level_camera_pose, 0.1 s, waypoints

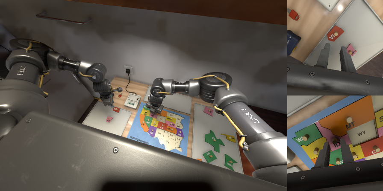R 76 678 298, 0 100 0, 86 0 -52, 24. L -228 615 336, 0 100 0, 14 0 -99, 24. Base. Camera 729, 0 83 56, 100 0 0
R519669324500600500586500448024 L443654334500600500514500401024 B500500500

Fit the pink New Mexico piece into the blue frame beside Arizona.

R527662325 B500500499
